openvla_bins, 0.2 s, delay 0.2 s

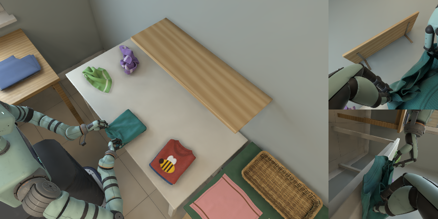R -250 195 1331, 64 -18 75, -61 -72 34, 0, tips 13 33 106, 19 43 106, 3 43 106. L -349 102 1388, 75 14 64, -52 73 45, 0, tips 11 -34 105, 19 -41 105, 3 -37 104. Base. Camera 1276, 0 -51 -86

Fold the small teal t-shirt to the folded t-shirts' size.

128 133 127 131 132 125 0 128 128 128 128 128 128 128 128 128 128 128 129 128 128 128 0 128 128 128 128 128 128 128 128 128 128 128 128
